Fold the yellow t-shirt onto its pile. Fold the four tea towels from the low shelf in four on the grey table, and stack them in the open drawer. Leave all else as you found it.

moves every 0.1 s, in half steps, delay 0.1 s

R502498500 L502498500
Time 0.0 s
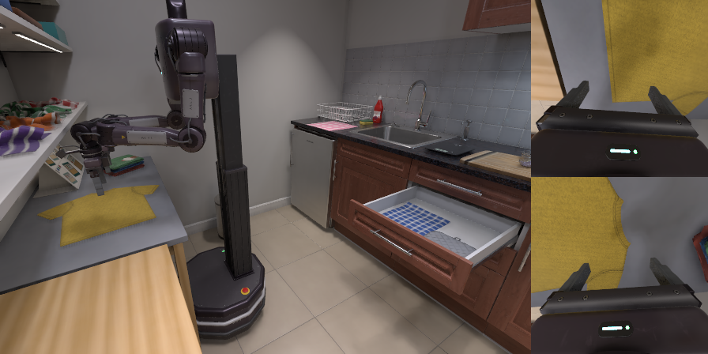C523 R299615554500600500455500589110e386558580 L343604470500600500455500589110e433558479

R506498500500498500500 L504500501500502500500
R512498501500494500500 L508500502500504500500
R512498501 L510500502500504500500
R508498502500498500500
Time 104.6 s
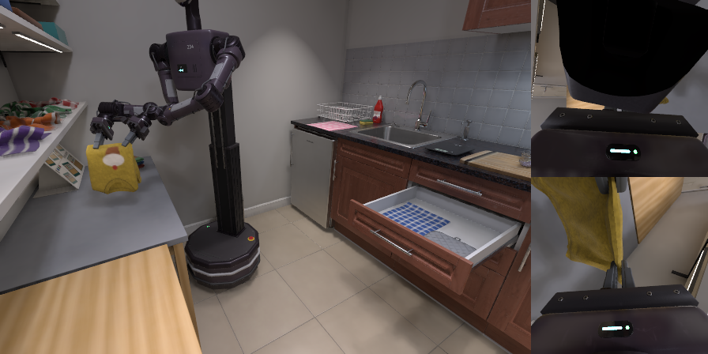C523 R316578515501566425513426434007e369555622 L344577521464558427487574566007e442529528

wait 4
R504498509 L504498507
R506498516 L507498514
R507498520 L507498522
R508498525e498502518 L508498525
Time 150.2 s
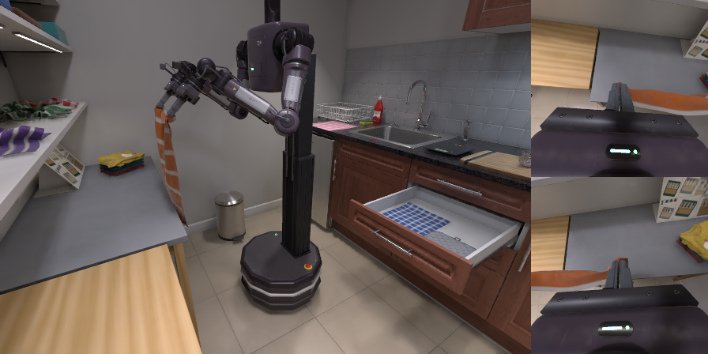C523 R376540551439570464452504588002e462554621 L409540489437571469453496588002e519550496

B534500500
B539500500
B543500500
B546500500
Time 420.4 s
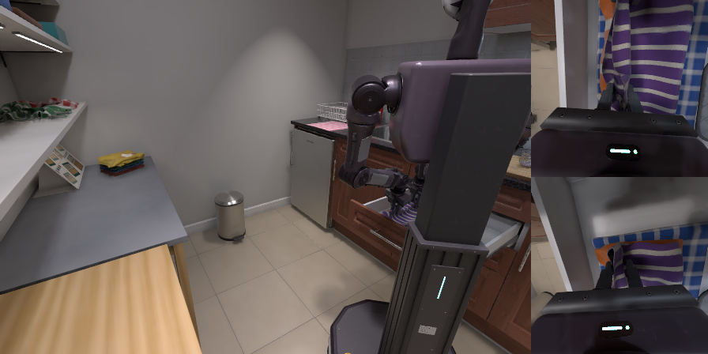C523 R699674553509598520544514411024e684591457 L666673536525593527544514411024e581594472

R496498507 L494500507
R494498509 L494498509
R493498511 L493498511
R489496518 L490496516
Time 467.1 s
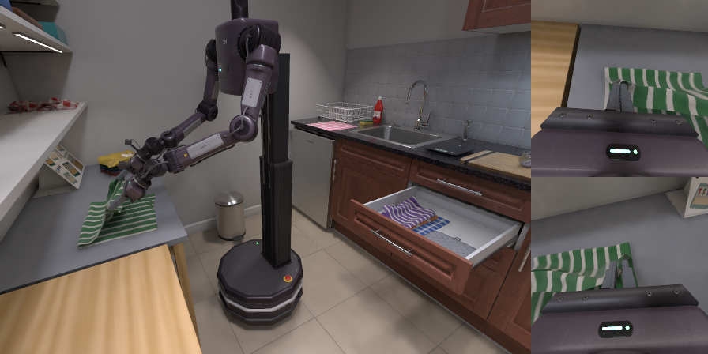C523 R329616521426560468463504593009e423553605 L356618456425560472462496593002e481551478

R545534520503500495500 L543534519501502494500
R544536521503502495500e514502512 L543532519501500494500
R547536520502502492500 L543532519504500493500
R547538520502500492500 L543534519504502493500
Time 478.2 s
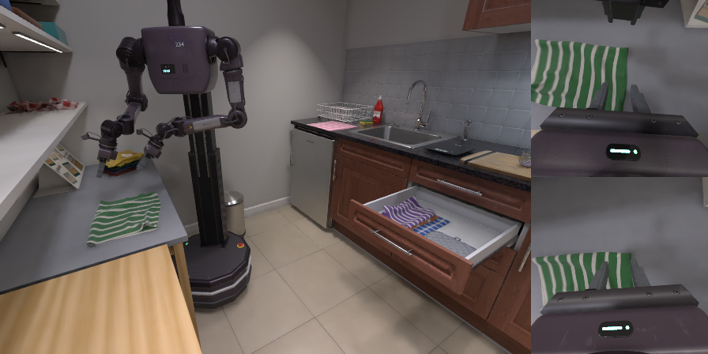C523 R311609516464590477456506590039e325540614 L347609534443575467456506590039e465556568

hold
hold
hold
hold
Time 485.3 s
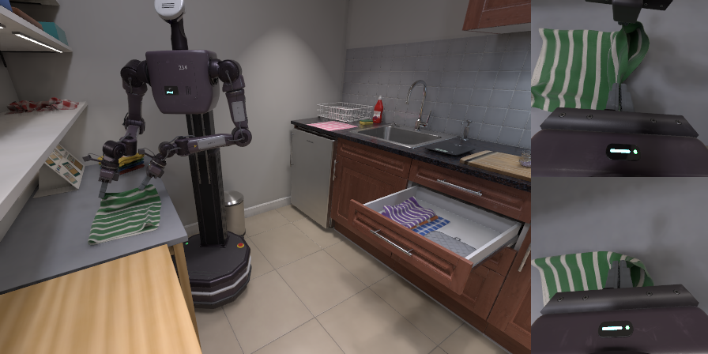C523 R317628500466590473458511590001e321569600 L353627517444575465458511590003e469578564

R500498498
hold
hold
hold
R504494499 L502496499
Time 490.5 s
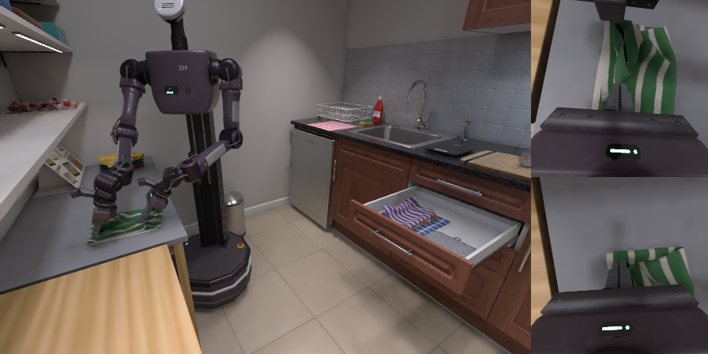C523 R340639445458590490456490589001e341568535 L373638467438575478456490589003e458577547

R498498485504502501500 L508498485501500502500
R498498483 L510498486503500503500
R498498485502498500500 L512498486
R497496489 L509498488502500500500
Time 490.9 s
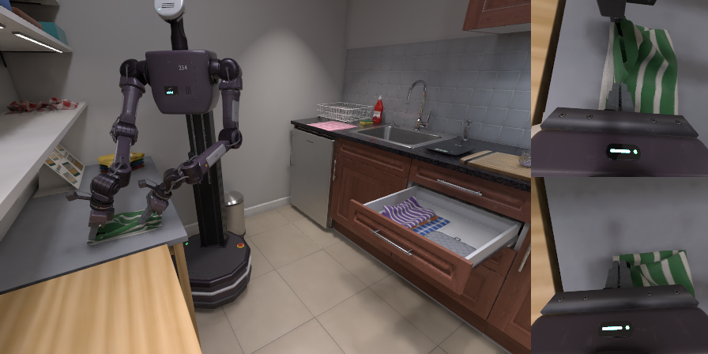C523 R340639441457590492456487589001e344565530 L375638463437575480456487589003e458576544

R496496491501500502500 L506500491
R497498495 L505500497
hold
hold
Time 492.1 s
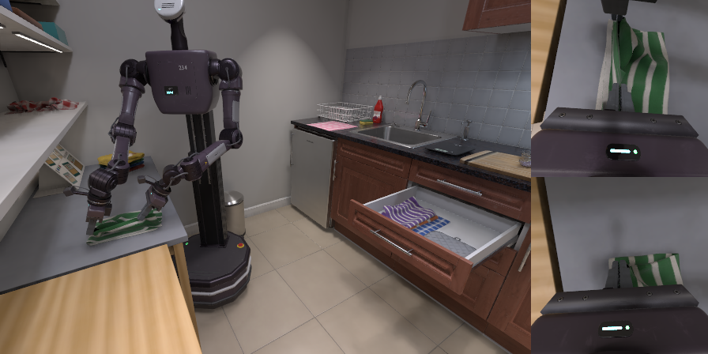C523 R338635444458590490456489589001e340567533 L373635466437575479456489589003e458577546

R487482526496500499500 L491484527496500499500
R487482526 L491484527496500499500
R488484524498500500500 L491484527497500497500
R491488520496500499500 L495488521
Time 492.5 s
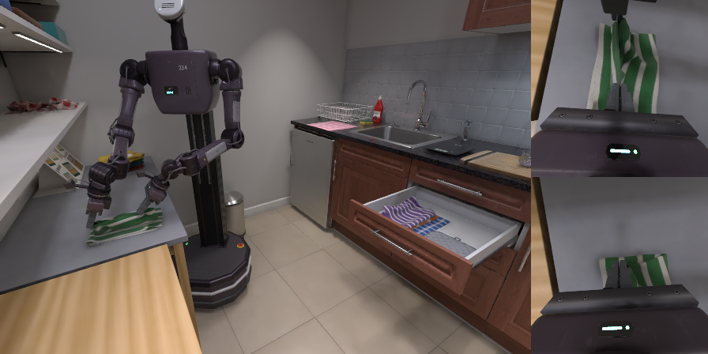C523 R335632449459591488456492589001e335569540 L371631471438575476456492589003e460578551

R492492515 L499492514
R497500505 L500500506
R501506494 L504506499
R503512488501500502500 L508512492
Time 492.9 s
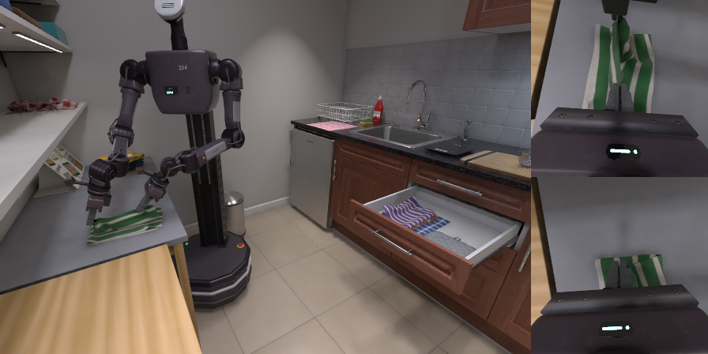C523 R334631451460591487456493589001e332570543 L370631473439575476456493589003e460578553

R506514485 L509516488502500500500
R506516483501500502500 L509518488
R506518485 L509518488502500500500
R506518485501500502500 L509518488
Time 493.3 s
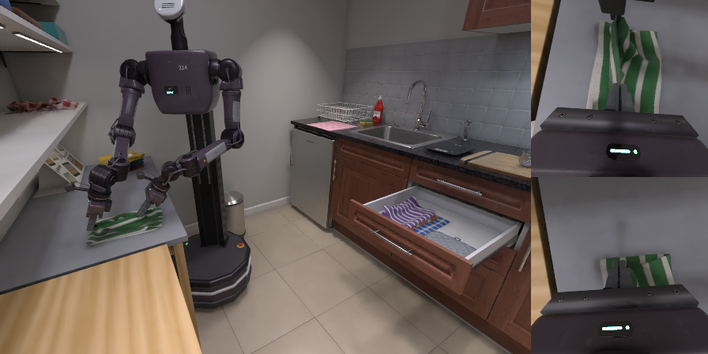C523 R336635447459591489456491589001e336569539 L371634470438575477456492589003e460578550

R504516484 L511518490502500500500
R503512486 L508514492
R502510492 L508510494502500500500
R500504498500500502500 L504506499
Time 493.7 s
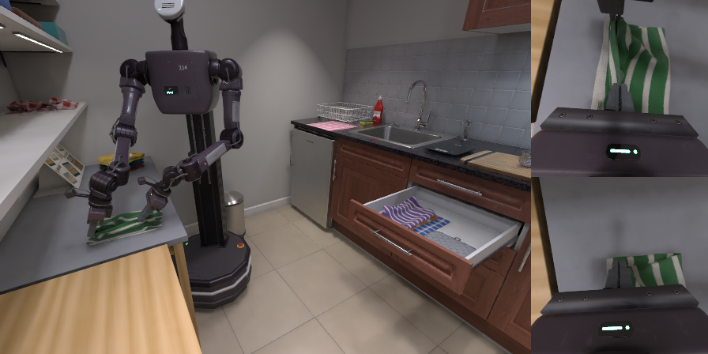C523 R337639444459590490456490589001e341567535 L372638467438575477456490589003e459577548

hold
R496498501
hold
R498498501
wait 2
R497494505 L502496507
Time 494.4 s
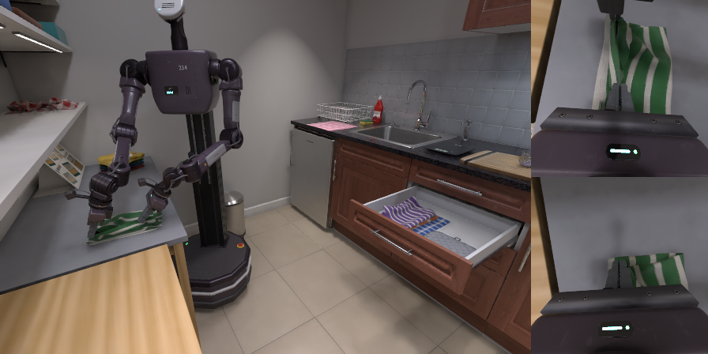C523 R338639444458590490456490589001e341567534 L373639467438575478456490589003e459577547

R494490507 L502492509
R493486511 L499488512
R495482513498500500500 L499486514498502500500
R492480516 L498482518
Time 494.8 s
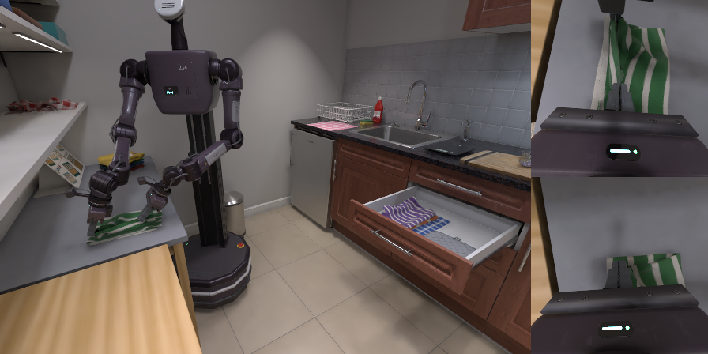C523 R337638445458590490456490589001e340568535 L372637468438575478456490589003e459577548

R491476520496502499500 L497480520499500498500
R492474525 L495478521499500498500
R489472526496500501500 L494476525499500498500
R489470528 L493474527496500499500
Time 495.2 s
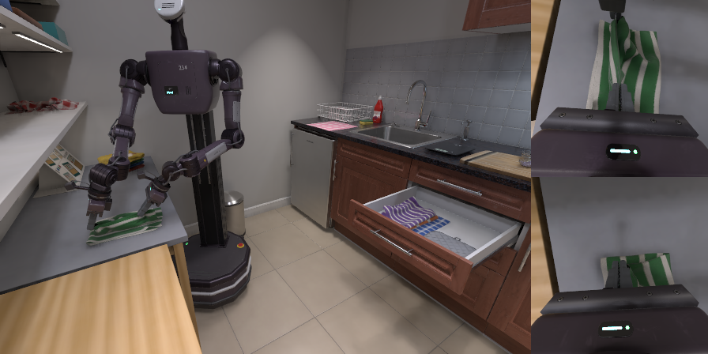C523 R336633449460591488456492589001e335570540 L371633471438575477456492589003e460578551

R490468532496500499500 L493472529496500499500
R489468536 L492472533496500499500
R486470538496500499500 L489472534497500497500
R486470540496500499500 L487474534497500497500
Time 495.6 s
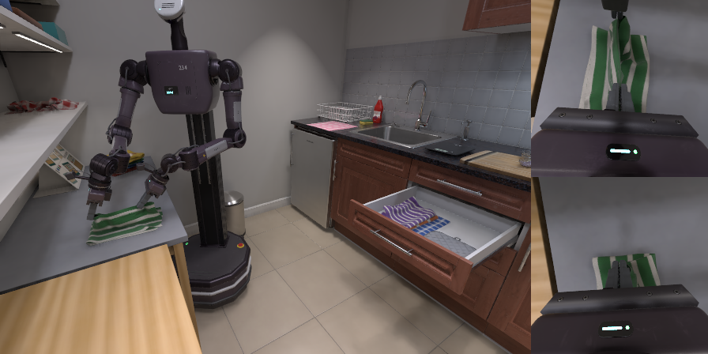C523 R334626455460591486456495589001e328571547 L369627477439575475456495590003e462578556

R486472540496502499500 L489476534496500499500
R485474542 L489474536496500499500
R487476544496500499500 L488474538496500499500
R486476546 L488476538496500499500
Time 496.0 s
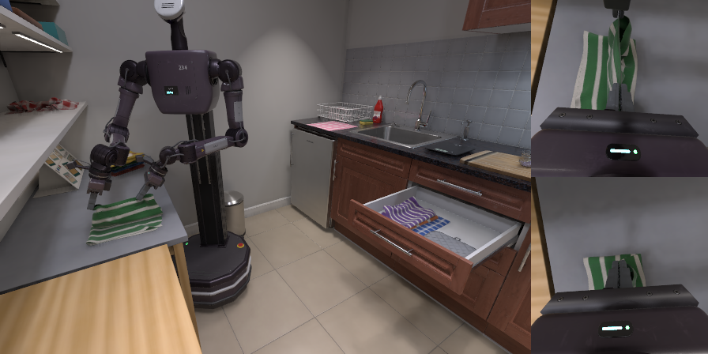C523 R330620464461591483456498590001e320571554 L366622485441575472456498590003e464579560

R484476546496500499500 L486478540496500499500
R485480544 L486480540497500497500
R487484544498500500500 L486482538
R485486544496500499500 L488488538496502499500
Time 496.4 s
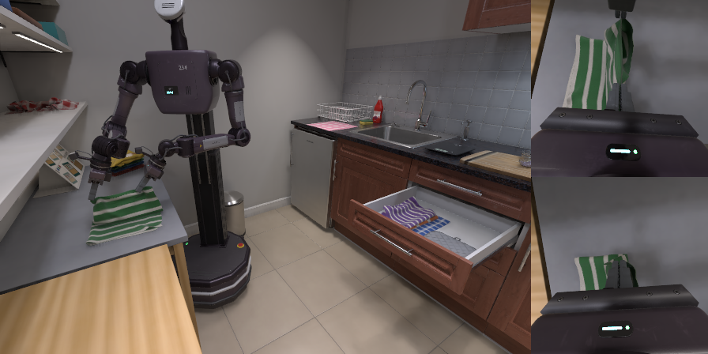C523 R327616473463591480456501590001e313569564 L362617493442576470456501590003e467579563

R484492546496500499500 L488492538
R485498544498502500500 L488498538496500499500
R485502542498502500500 L486502538496500499500
R483510543498500500500 L486510538496500499500
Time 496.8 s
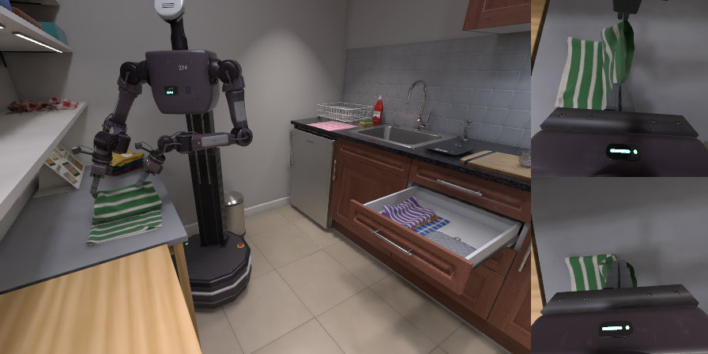C523 R323614483464591478456504590001e309568574 L359615501442575469456504590003e469578563

R485516544496500499500 L486514538
R485520544 L488520538498500500500
R485522542498500500500 L488522538497500497500
R485526542498502500500 L489524536
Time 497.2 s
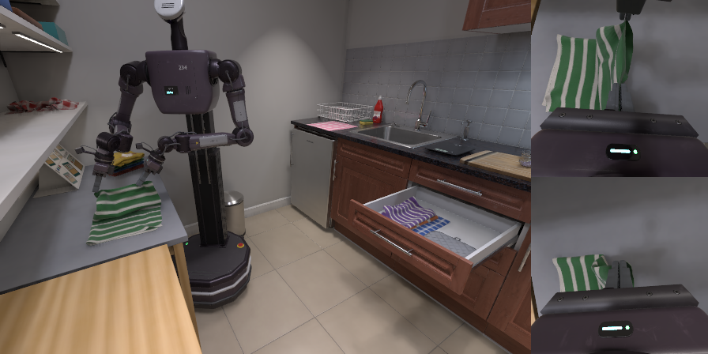C523 R319617492465590476456506590001e310567586 L356619509443575467456506590003e471578562

R486526540498502500500 L489526536496502499500
R484526537496500499500e550502562 L487526536
R486526538e555500559 L489526534498500500500
R486526538e554500549 L490524532
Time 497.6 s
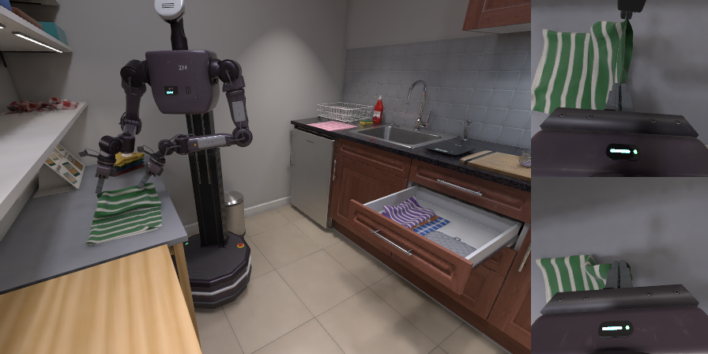C523 R315623501466590475457508590001e319568600 L352625517443575466457508590003e470578561

R487528536498502501500e551498542 L490524532498500500500
R485530533e548496537 L490526532
R488530532e546494530 L493526529
R491528529e539494524 L493526527
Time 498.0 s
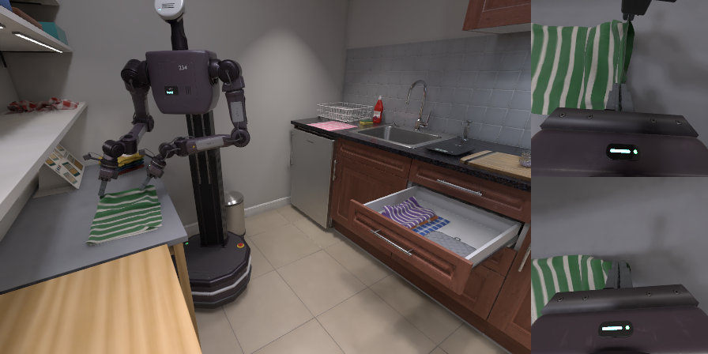C523 R311630508465590474457510590001e331568610 L350631524444575465457510590003e467579562

R492526525498500500500e532494520 L494524525498502500500
R492524523e525494517 L495520519
R493520519e518496511 L496518517
R494518515e515496508 L498516516
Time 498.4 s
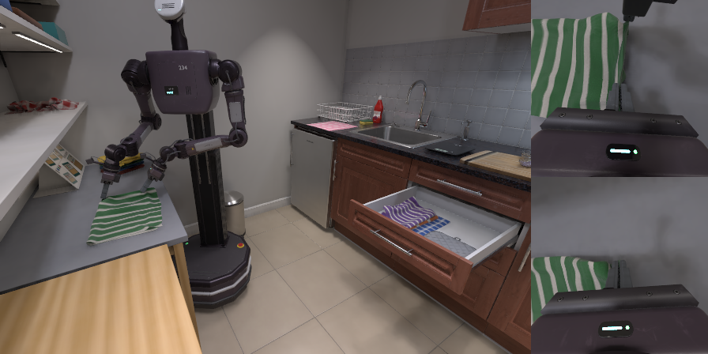C523 R309637514466590474457510590001e339566614 L347636529444575465458511590003e465579564

R497514512e511498505 L499512512
R498510510e507498504 L499508510
R498508508e505498503 L502508509
R499504506e501498502
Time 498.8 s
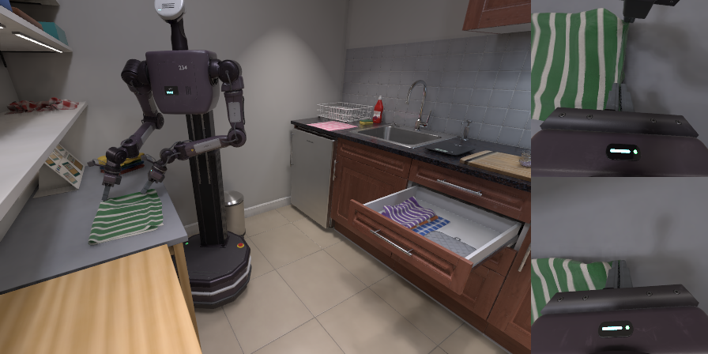C523 R308640517466590473457510590001e341566616 L346640532444575465458510590003e463579564

hold
hold
hold
R499496504500502500510 L500498506500500500510
R498496508500502500521 L500496508500500500520
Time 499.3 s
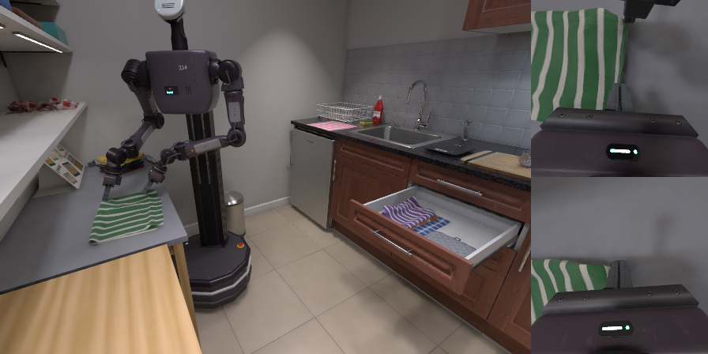C523 R308641517466590473457510590001e342565616 L346640532444575465458510590003e463579565

R498496510 L499496510
R496496507498500500533 L499496510500500500531
R498496508 L499496510
R500492508 L498492510
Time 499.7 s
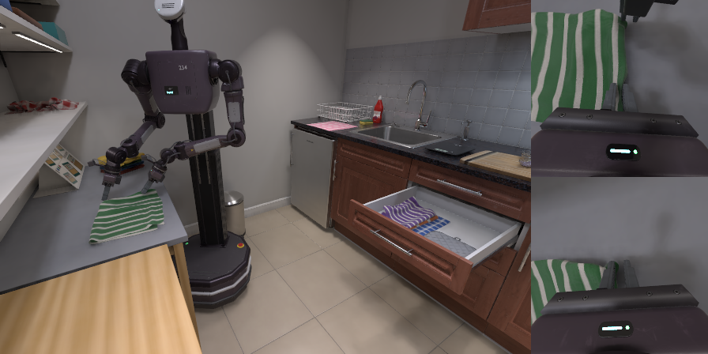C523 R306640519466590473458511590023e343565617 L346640534444575465458510590018e463579565

R500474506 L499474506
R501456504 L500456502
R501450502 L502450500
R502452500 L504452501
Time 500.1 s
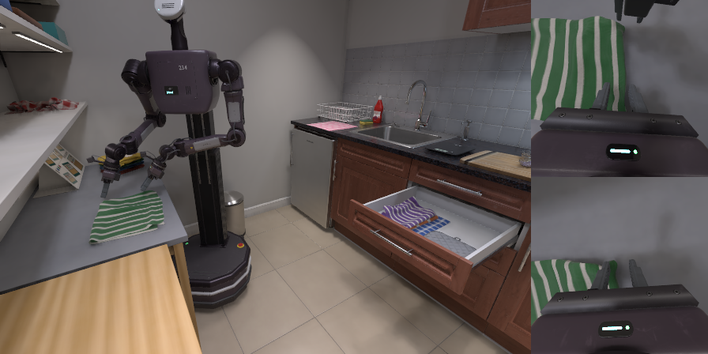C523 R306635520466590473458511590034e344563619 L345635535444575465458510590034e463579565

R502470500 L502470500
hold
hold
hold
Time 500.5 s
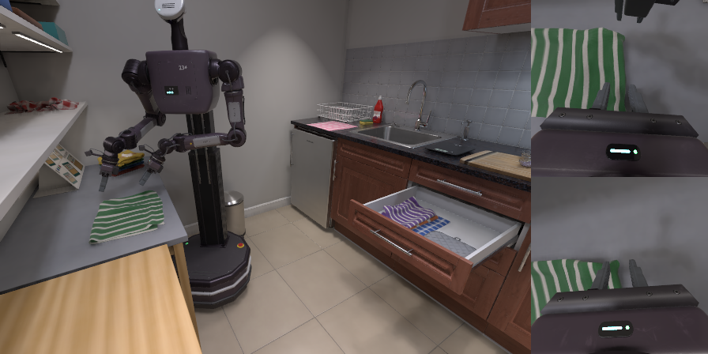C523 R306629520466590473458511590034e343562621 L345628535444575465458510590034e463579565

hold
R504488501e489490501 L503490503e500492498
R502474500e491474502 L503474503e500476498
R501462502e498462500 L502460500e498462500
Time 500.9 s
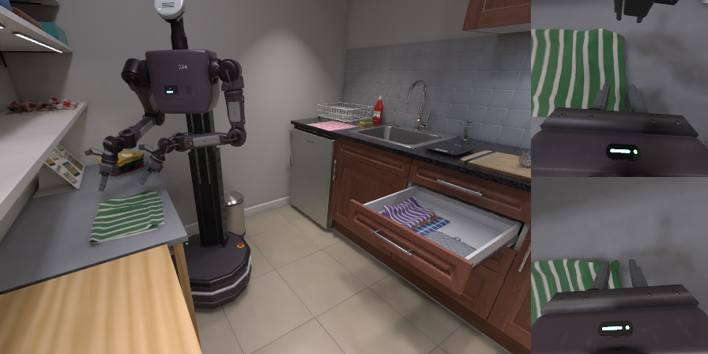C523 R306627520466590473458511590034e342561621 L345626535444575465458510590034e464578565

R501450502e500458500 L502452500e498458500
R502448500e500458500 L501450502e498460500
R502454500e500460500 L501454502e498460500
R502458500e500460500 L502458500e498460500
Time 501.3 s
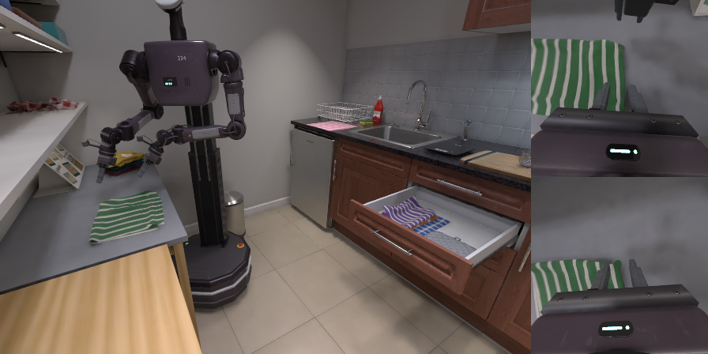C523 R306617520466590473458511590034e341552621 L345616535444575465458510590034e464570565

R501460502e500460500 L502460500e500460500
R501460502e502460500 L502462500e500460500
R504466501e502462499 L501466502e500460500
R504478501e503470497 L503478503e500466502
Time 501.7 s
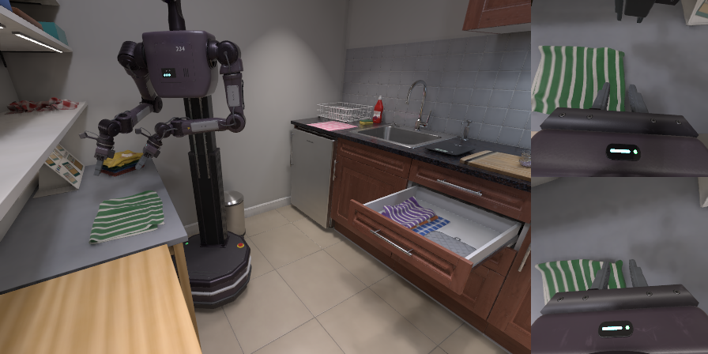C523 R306608520466590473458511590034e341543621 L345607535444575465458510590034e464561565

Re502486499
L502500500
hold
hold
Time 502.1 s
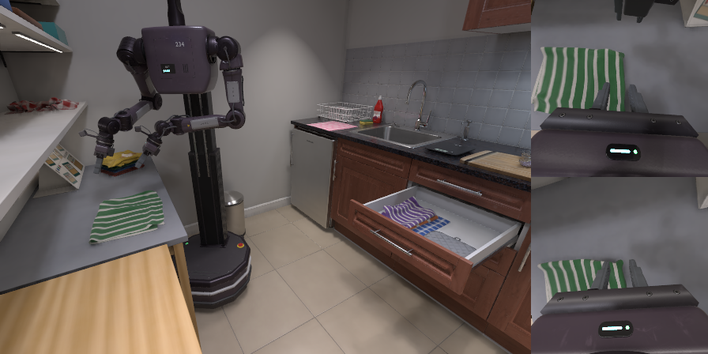C523 R306606520466590473458511590034e342539621 L345606535444575465458510590034e464556565

R501498502
B500501498
B499505492
B497510483
B495516473
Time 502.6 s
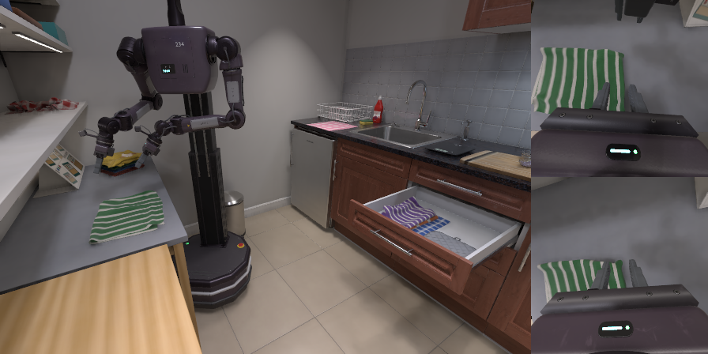C523 R306606521466590474459511591034e343539621 L345606535444575466459510590034e464556564

B494522464
B493527456
B492531448
B492535441
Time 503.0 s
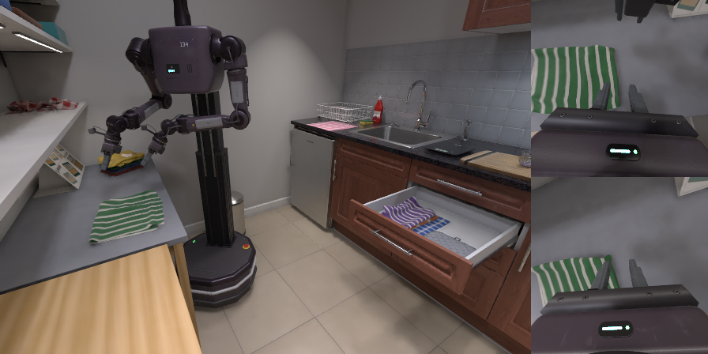C523 R309606534463590477469511594034e356539630 L350606544440575472469510594034e471556560

B491538435
B491541431
B490544427
B490546423
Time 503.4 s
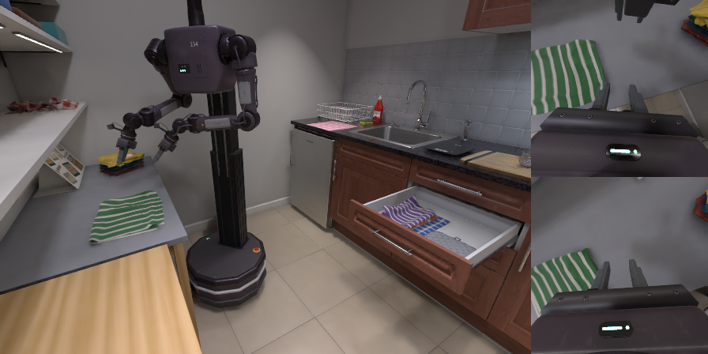C523 R318606556460590485488511599034e383539640 L360606558436575484488510599034e482556549

B490547421
B490547421
B490546423
B490545425
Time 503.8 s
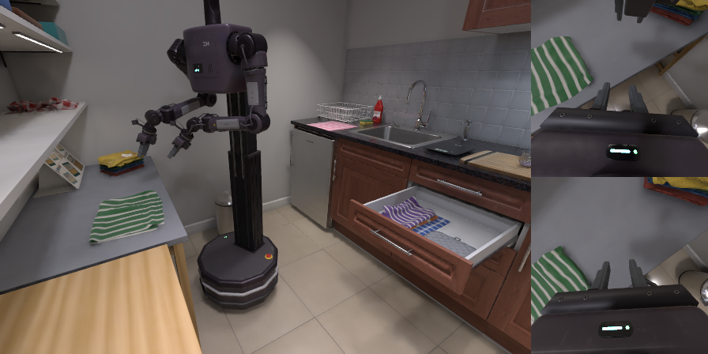C523 R335606579457590495512511599034e418539646 L376606571434575500512510599034e492556534

B490544427
B491541431
B491537436
B492534443
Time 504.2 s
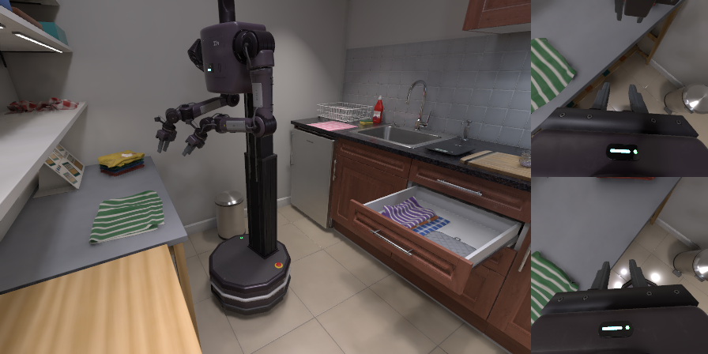C523 R355606597457590505534511593034e451539643 L393606580436575515534510593034e497556517

B493530450
B494525457
B494520465
B496515475
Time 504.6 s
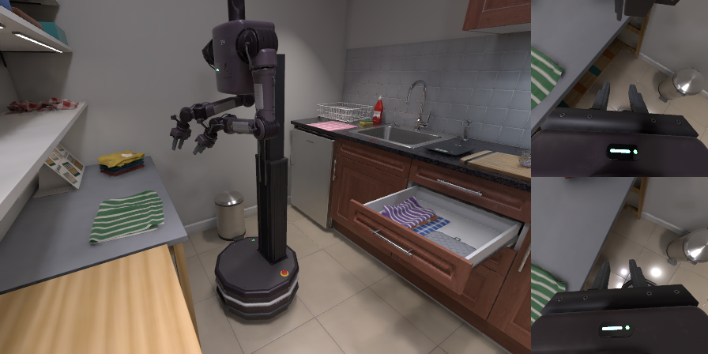C523 R371606607458590512549511587034e474539637 L406606584439575525549510587034e499556505

B497509484
hold
hold
hold
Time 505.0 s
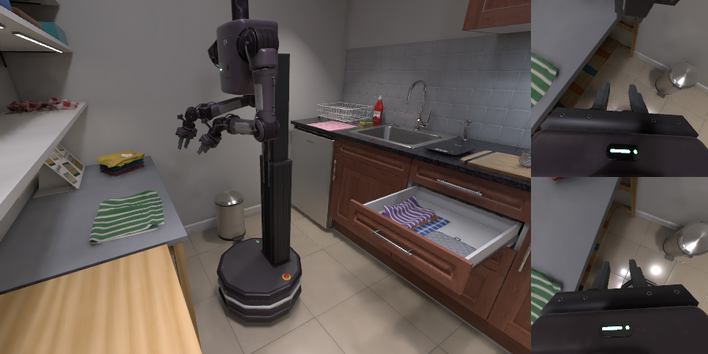C523 R377606610459590514554511584034e481539634 L411605585440575529553510584034e499556501

hold
hold
hold
hold
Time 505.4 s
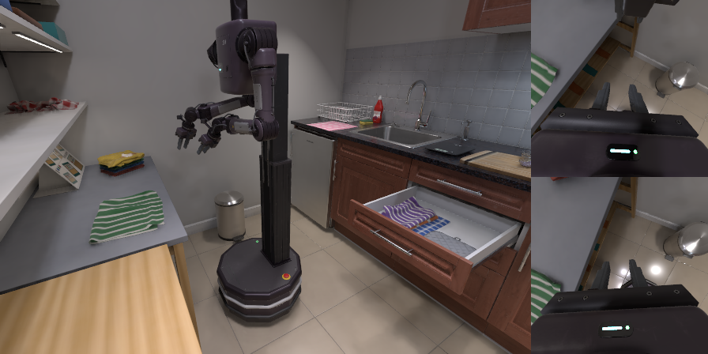C523 R376606610459590514553511584034e481539634 L410606585440575529553510584034e499556501

hold
hold
R502500492500498502500 L501500490500498500500
R502500484501494502500 L500500477500496500500
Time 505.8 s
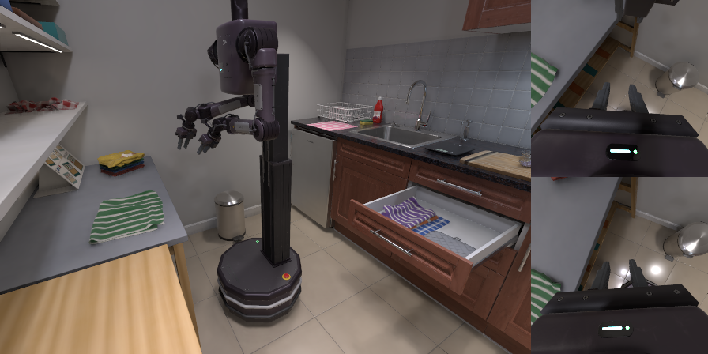C523 R377606610459590514553511584034e481539634 L410606585440575529553510584034e499556501

R502502476503490503500 L499502465502494500500
R498504468503486505500 L495504455502492500500
R498504460502482507500 L493506445502490500500
R500506452502478507500 L490506434502488500500
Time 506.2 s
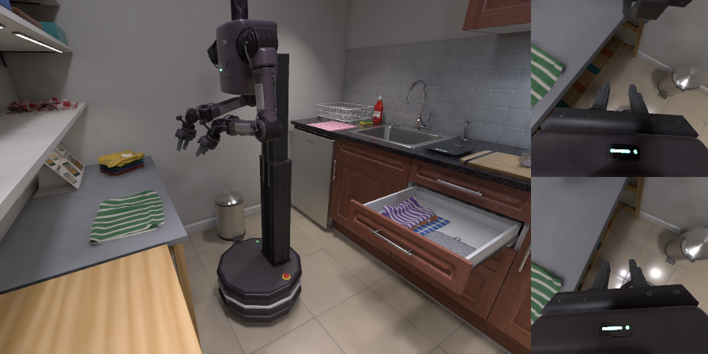C523 R376607605456589512547511588034e478539638 L409606578439575526549510586034e501556498

R499508446502476509500 L489506423502488500500
R497508439502474509500 L489508415502486500500
R498508435504472509500 L489510413502484500500
R500508434504472509500 L489508413502484500500
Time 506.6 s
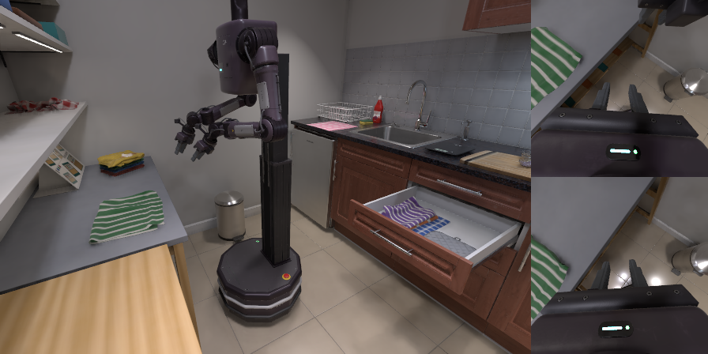C523 R376609593449586505529512595034e473540641 L407608561437574521541508591034e507554490

R503508433504472509500 L487508412502484500500
R506506429504472509500 L487508412504484501500
R508506426501472511500 L489510413504482501500
R508506426501474511500 L489508413502480500500e512488470
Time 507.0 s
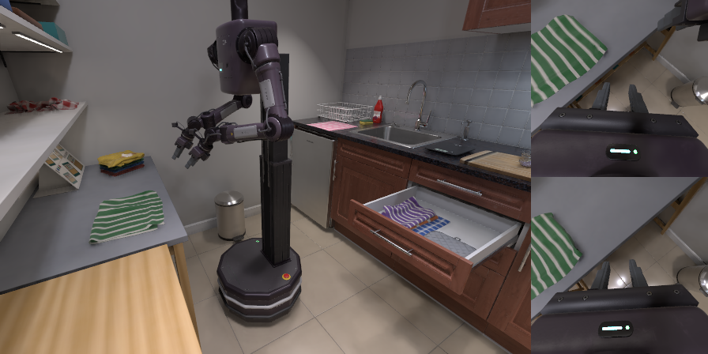C523 R376611578443582496507510599034e466543641 L404610542434574515529506595034e512552483

R506506429504474509500 L490506409504474499500
R503508433504472509500 L489506404506468500500
R499510440502472509500 L492508403504464499500
R494512449502472509500 L492508403504464501500
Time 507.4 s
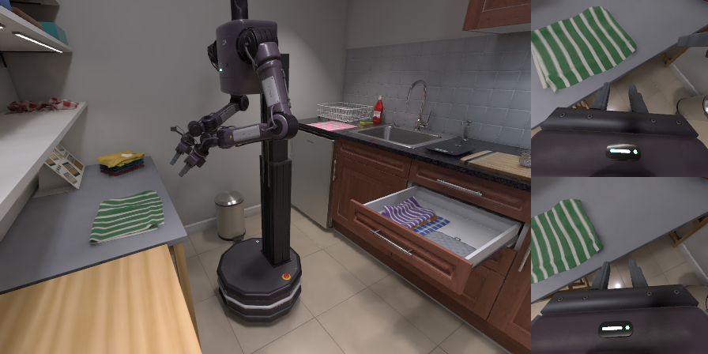C523 R377613562439578486486507599034e462547637 L401612521433574505510503599034e515549478

R485514461502474509500 L491506407504464501500
R478516472502478507500 L490508411504464499500
R470522478501484504500 L488512418506466500500
R466528479499490504500 L484514426506466501500
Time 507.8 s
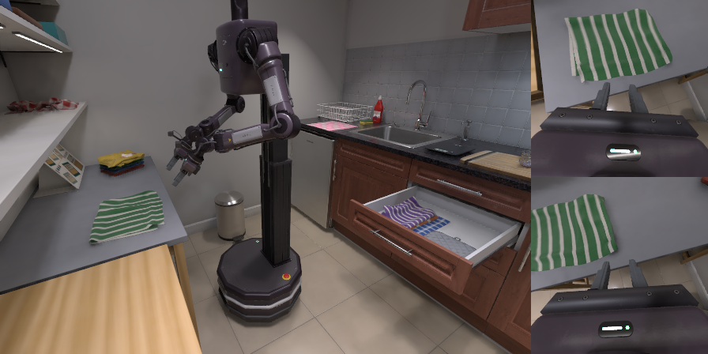C523 R373616553438574475466503594034e456548635 L399614500434574488482499598034e517549478

R466536479497492503500e466512481 L480524433501472502500
R464540479497490503500 L478536441499482504500
R464540480499490504500 L480548449497486505500
R468538481500492502500 L481552460497488505500
